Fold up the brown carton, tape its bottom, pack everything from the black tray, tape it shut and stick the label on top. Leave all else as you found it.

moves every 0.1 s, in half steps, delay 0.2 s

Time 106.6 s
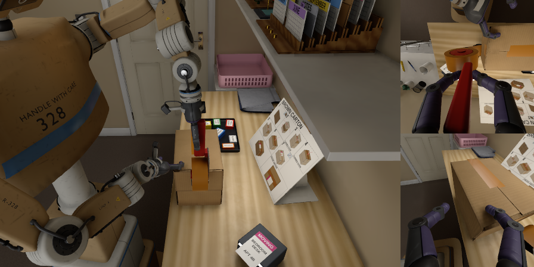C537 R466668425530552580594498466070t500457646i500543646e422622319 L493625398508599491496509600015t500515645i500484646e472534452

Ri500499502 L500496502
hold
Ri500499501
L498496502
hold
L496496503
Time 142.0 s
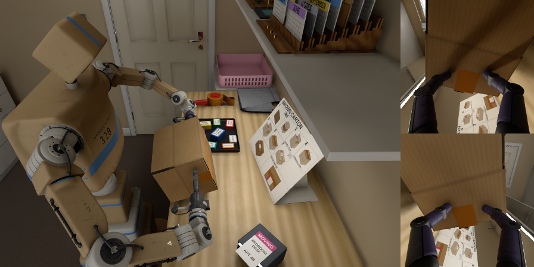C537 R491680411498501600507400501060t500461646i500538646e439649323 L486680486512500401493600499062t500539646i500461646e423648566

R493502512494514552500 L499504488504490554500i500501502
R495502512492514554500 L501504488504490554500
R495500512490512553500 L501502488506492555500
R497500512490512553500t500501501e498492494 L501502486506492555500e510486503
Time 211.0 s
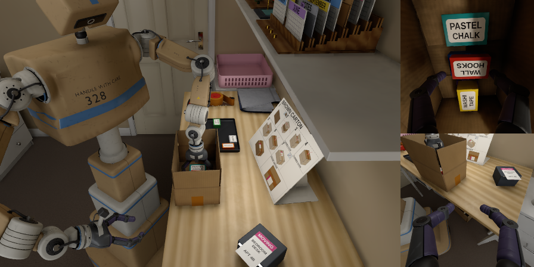C537 R444680363570550550558500418050t500467646i500533646e346628352 L491708445500600492600500499085t500551646i500450647e499604492

L499448506
L498414508
L500388514496496505500
L501374523489492512500e534420564
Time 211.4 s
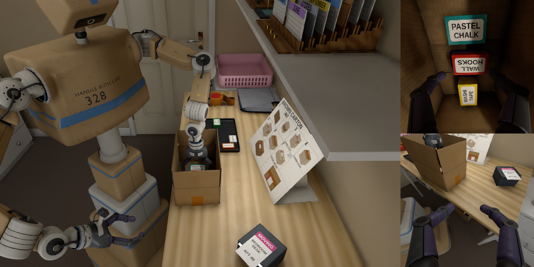C537 R444680363570550550558500418050t500467646i500533646e346628352 L491700445500600492600500500085t500551646i500450647e501597495

L508374540479486519500
L516382559469478526500
L529398577463476528500
L543418592460478523500
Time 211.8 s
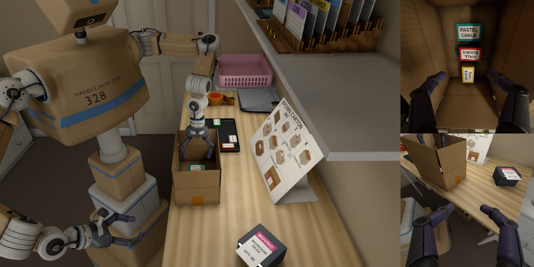C537 R444680363570550550558500418050t500467646i500533646e346628352 L492675450493598481599509507085t500551646i500450647e509584517

L554444604460484513500
L558472613466490499500
L557498619473494489500
L551520620482498481500
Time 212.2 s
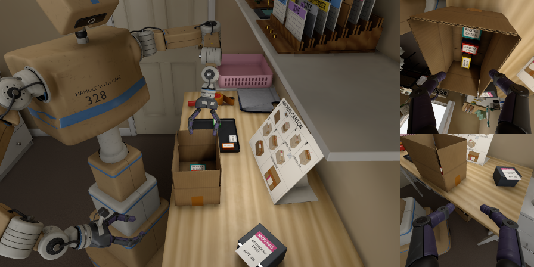C537 R444680364570550550558500418050t500467646i500533646e346628352 L501660468486587453596524516085t500551646i500450647e503586559

L541538617491502477500
L533550618501504473500
L521556616508506473500
L513560615515506473500
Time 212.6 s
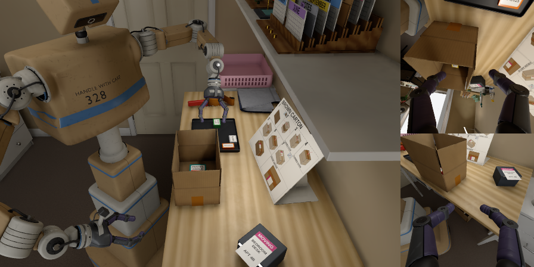C537 R444680364570551550558500418050t500467646i500533646e347628352 L512665493498582443598512514085t500551646i500450647e487590581

L509562613523508477500
L505564613529508482500e469506519
L505560613535508491500e484506509
L505558613542506498500e505506497
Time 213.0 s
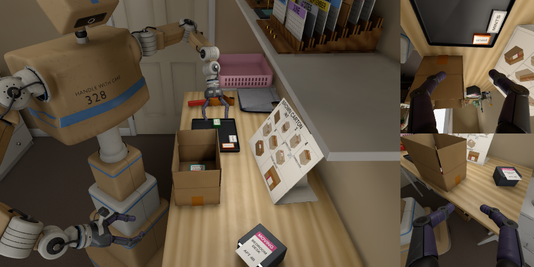C537 R444680364570551550558500418050t500467646i500533646e347628352 L515679518510588454599493508085t500551646i500450647e477591589

L508554611549504505500
L510548607552504513500
L511536590547502516500
L509524562536500514500
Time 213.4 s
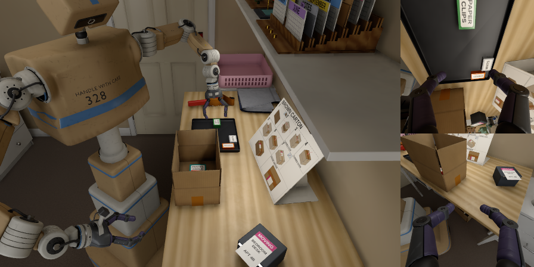C537 R444680364570551550558500418050t500467646i500533646e347628352 L517692543509598482600491501085t500551646i500450647e481592586

L505512535523500509500
L502502513511500502500
hold
hold
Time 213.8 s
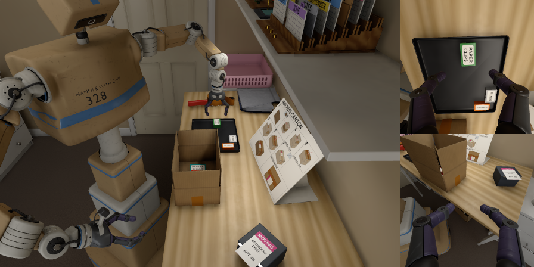C537 R444680364570551550558500418050t500467646i500533646e346628352 L519697555500600504600500499085t500551646i500450647e487593581

hold
hold
hold
L498498497
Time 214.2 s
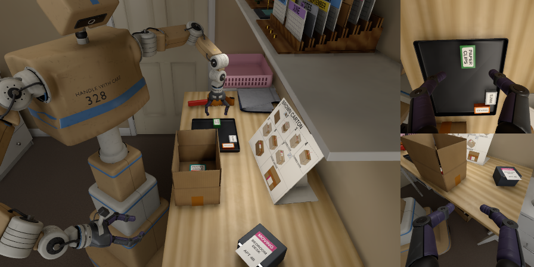C537 R444680364570551550558500418050t500467646i500533646e346628352 L519697555500600505600500499085t500551646i500450647e487593581

hold
hold
hold
L497500499t500489500i500511500
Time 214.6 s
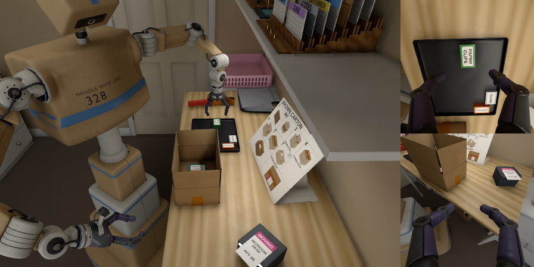C537 R444680364570551550558500418050t500467646i500533646e346628352 L519697555500600505600500500085t500551646i500450647e488593581

L497504499
L498512501t500491500i500511500
L499516503t500495500i500505500
L499518503t500501500i500508499
L498520501t500493499i500517497
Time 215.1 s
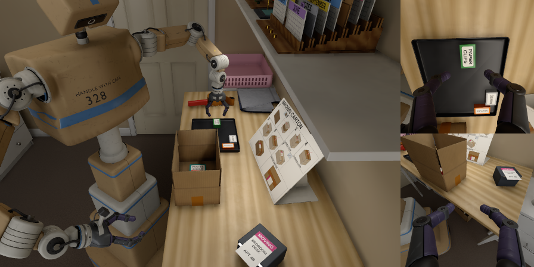C537 R444680364570551550558500418050t500467646i500533646e346628352 L519699555500600505600500499063t500540646i500461647e489594580

L498520501t500496499i500505499
L500520500t500499500i500495501
L501524502
L500530500e519508478
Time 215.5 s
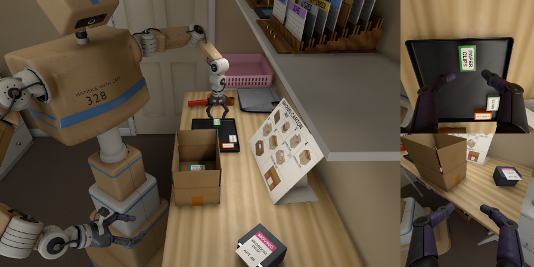C537 R444680364570551550558500418050t500467646i500533646e346628352 L519704555500600505600500499047t500535645i500471645e490596578

L497536502
L498538501
L496532501
L497520499
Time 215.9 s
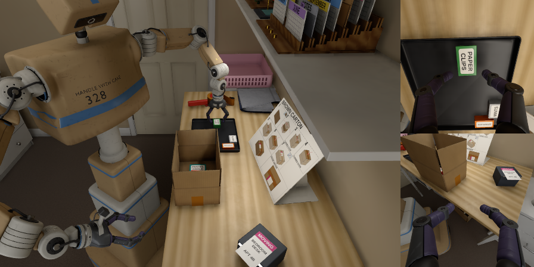C537 R444680364570551550558500418050t500467646i500533646e347628352 L519712555500600505600500499057t500537646i500464647e494598573

L498510501
hold
hold
hold
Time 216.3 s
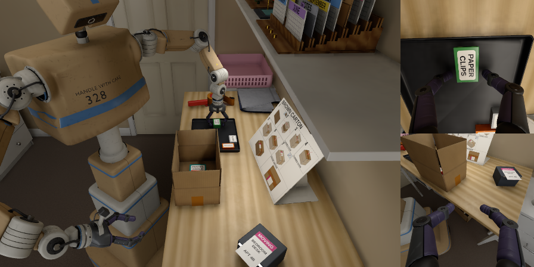C537 R444680364570551550558500418050t500467646i500533646e346628352 L520716555500600505600500500057t500537646i500464647e495600572

hold
Lt500495500i500505500
hold
Lt500495500i500505500
Lt500495500i500505500
Lt500495500i500506500
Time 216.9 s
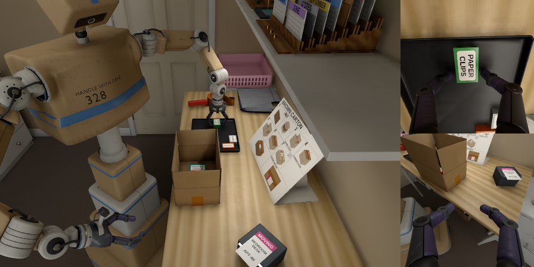C537 R444680364570551550558500418050t500467646i500533646e346628352 L519716555500600505600500499049t500533646i500467647e495600572

Lt500495500i500506500
Lt500495500i500506500
Lt500497499i500505499
Lt500492498i500512497
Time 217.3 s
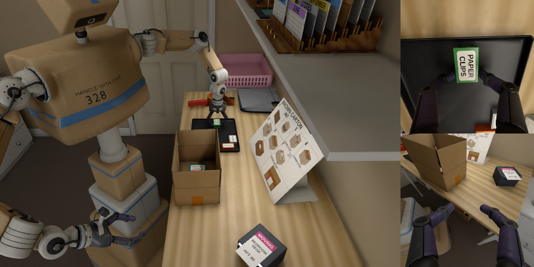C537 R444680364570551550558500418050t500467646i500533646e347628352 L519716555500600505600500499038t500528646i500473647e494600572

Lt500488496i500519494
Lt500487496i500520493
Lt500485496i500521493
L497496499
Lt500486496
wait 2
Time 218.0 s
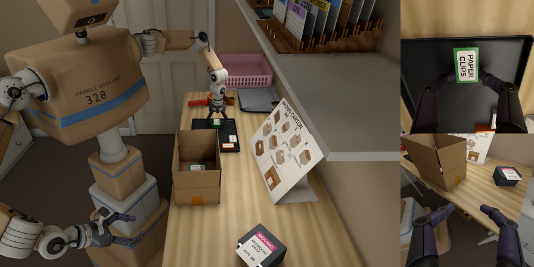C537 R444680364570551550558500418050t500467646i500533646e346628352 L519716555500600505600500499036t500527646i500474647e494600572

L498492501
L497474499
L493452497496500501500
L481420496488504501500
L466394489478508503500
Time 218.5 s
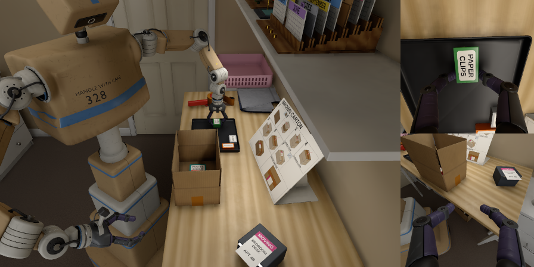C537 R444680364570551550558500418050t500467646i500533646e346628352 L519713555500600504600500499036t500527646i500474647e493598575

L454384476465510505500
L452390458455510509500
L458398435449510511500e436496541
L467410413444506514500e460504523
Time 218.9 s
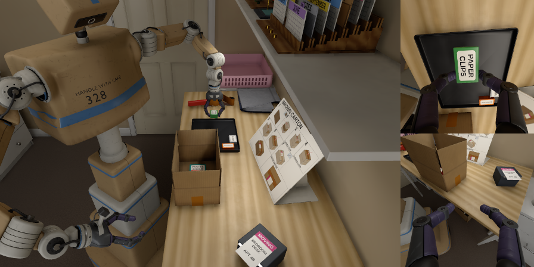C537 R444680364570550550558500418050t500467646i500533646e346628352 L512692551499599485600501494036t500527646i500474647e476591590

L478424397445504516500e486504505
L484432385450502515500e509502496
L489442374456500513500e523506487
L488450373463500513500
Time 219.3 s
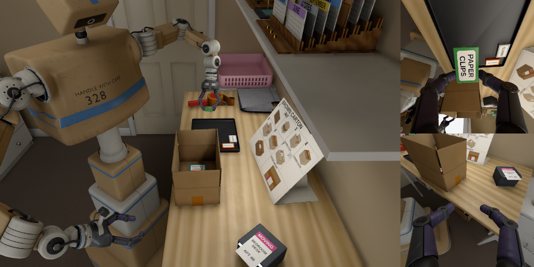C537 R444680364570551550558500418050t500467646i500533646e347628352 L506674531489586451599506489036t500527646i500474647e471591593

L486454369472502512500
L483454366480504509500
L482458367487504506500
L477462363496504505500
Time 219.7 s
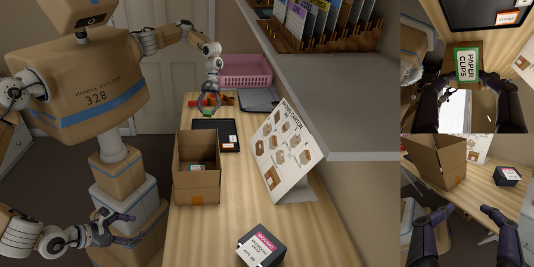C537 R444680364570551550558500418050t500467646i500533646e347628352 L504664504482572433598512486036t500527646i500474647e480591587

L471468362510504500500
L467474367522506497500e598468377
L461490376538506491500e596452335
L460508389551504487500e579440293
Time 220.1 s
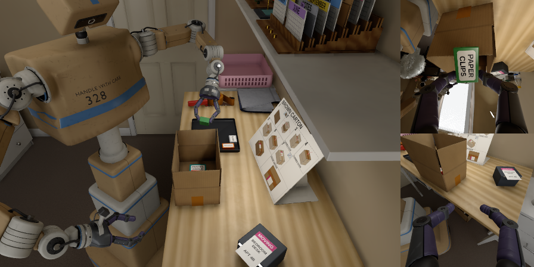C537 R444680364570551550558500418050t500467646i500533646e347628352 L499658476478573436597514483036t500527646i500474647e498587568

L464532416564500483500
L472552444567496481500
L480578475569490480500
L487598499567488478500
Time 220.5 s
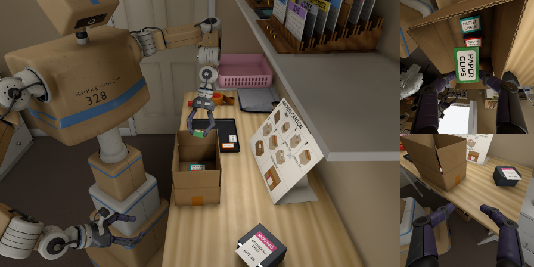C537 R444680363570551550558500418050t500467646i500533646e346628352 L492662456484594470598512486036t500527646i500474647e509577523

L494614516557488480500
L497624521543490485500
L500624524526492492500
L500614522e471580464
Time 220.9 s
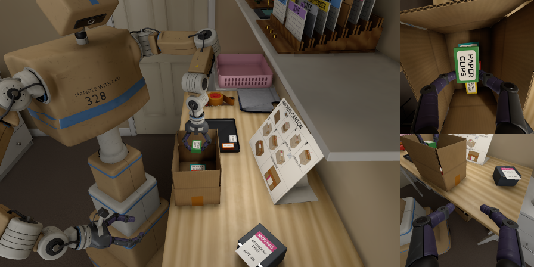C537 R444680363570551550558500418050t500467646i500533646e346628352 L491684456498599513600502497036t500527646i500474647e500588490

L500588517
L498564511
L499536506
L499518503
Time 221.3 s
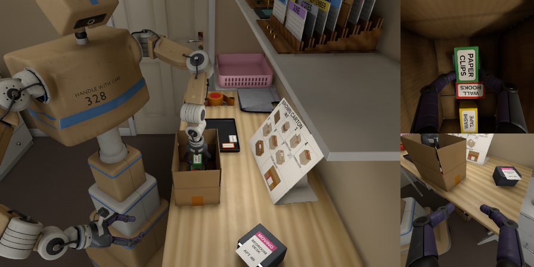C537 R444680363570551550558500418050t500467646i500533646e346628352 L491706460500598521600500500036t500527646i500474647e495601485

L499506503
hold
hold
hold
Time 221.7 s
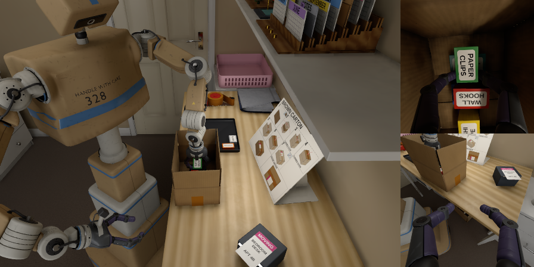C537 R444680363570550550558500418050t500467646i500533646e346628352 L491710460500598520600500500036t500527646i500474647e494603485

hold
hold
L499498506
L500498507
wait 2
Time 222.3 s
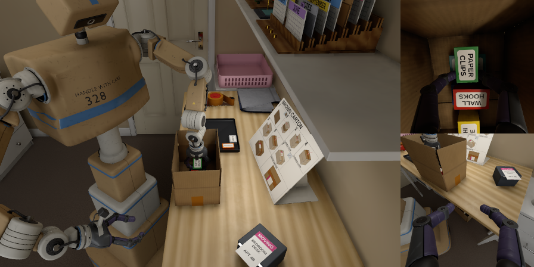C537 R444680363570550550558500418050t500467646i500533646e346628352 L491710460500598520600500500036t500527646i500474647e495604485

hold
Lt500493498i500511497
Lt500501500i500501500
Lt500502500i500498500
Lt500504500i500496500
Lt500509500i500489500
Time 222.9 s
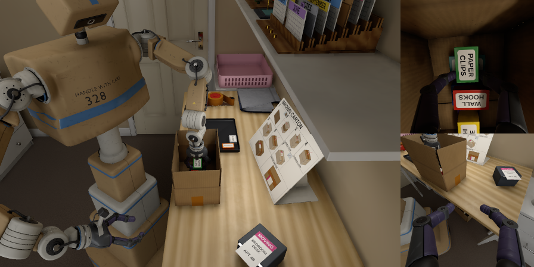C537 R444680363570550550558500418050t500467646i500533646e346628352 L491710460500598520600500500039t500529646i500473647e495603485

Lt500516500i500483500
Lt500513500i500486500
Lt500507500i500492500
hold
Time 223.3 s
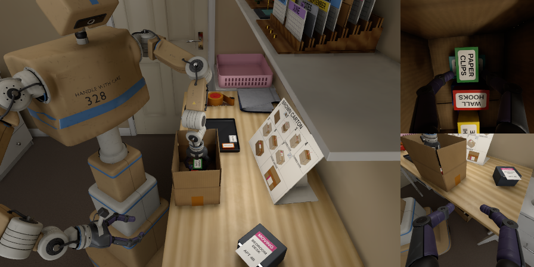C537 R444680363570550550558500418050t500467646i500533646e346628352 L491710460500598520600500500065t500541646i500460647e495603485

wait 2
L498496504
L499486503
L500468500
L499440496
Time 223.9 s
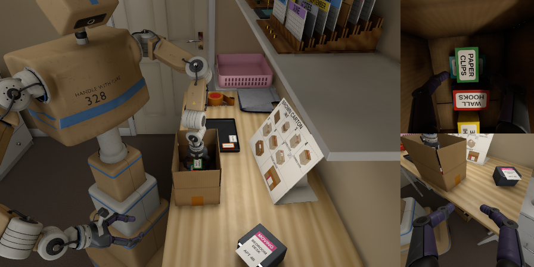C537 R444680363570550550558500418050t500467646i500533646e346628352 L491709460500598520600500500073t500545646i500456647e495603486

L498406494
L496386498492498506500
L496382508479496512500e546414575
L499392527465492519500
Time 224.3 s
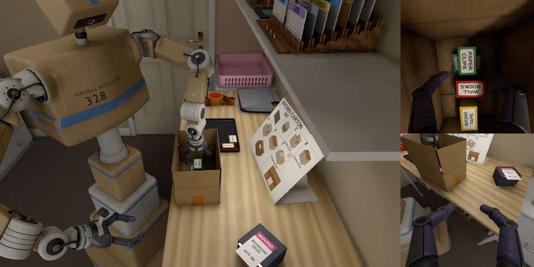C537 R444680363570550550558500418050t500467646i500533646e346628352 L491695459500598519600500500073t500545646i500455647e499591490

L506396547450488527500
L519406567447488522500
L536410582452492511500
L554434589464498498500
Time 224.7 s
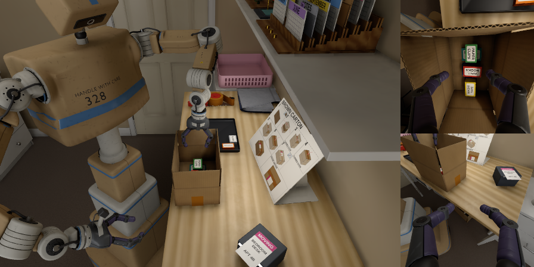C537 R444680363570550550558500418050t500467646i500533646e346628352 L491673464487599490599514504073t500545646i500455647e510579525

L567470595481508486500
L573516593498514479500
L574552587507518478500e483518546
L570580578515516483500
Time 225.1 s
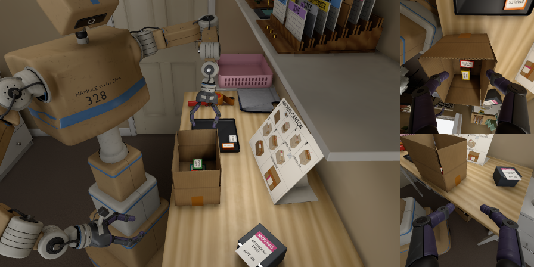C537 R444680364570550550558500418050t500467646i500533646e346628352 L504662482490595470600510499073t500545646i500455647e504580557

L566594569518508488500
L566604561522498493500
L565600552523490494500
L554584540519486496500
